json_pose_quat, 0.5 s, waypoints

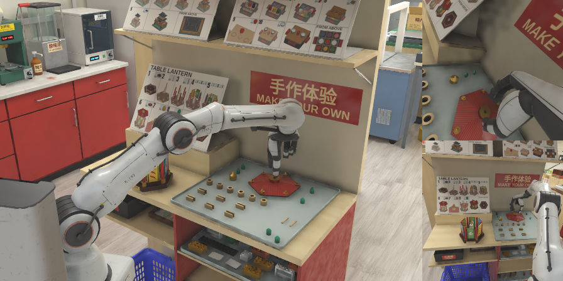R 686 -466 85, -1 1 -100, 99 17 -1, 52, tips 21 30 176, 34 103 178, 9 103 178, -14 57 94, -30 55 85. Base. Camera -814 -572 831, 90 21 -39, 22 -97 0
{"arm": {"position": [0.686, -0.466, 0.085], "rotation": [0.005, -0.644, -0.765, 0.000], "gripper": 0.052, "thumb": [0.021, 0.030, 0.176], "index": [0.034, 0.103, 0.178], "middle": [0.009, 0.103, 0.178], "ring": [-0.014, 0.057, 0.094], "little": [-0.030, 0.055, 0.085]}, "base": [0.000, 0.000, 0.000]}

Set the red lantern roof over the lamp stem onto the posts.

{"arm": {"position": [0.686, -0.466, 0.049], "rotation": [0.004, -0.645, -0.764, 0.000], "thumb": [0.021, 0.029, 0.176], "index": [0.033, 0.103, 0.178]}, "base": [-0.001, 0.000, 0.000]}
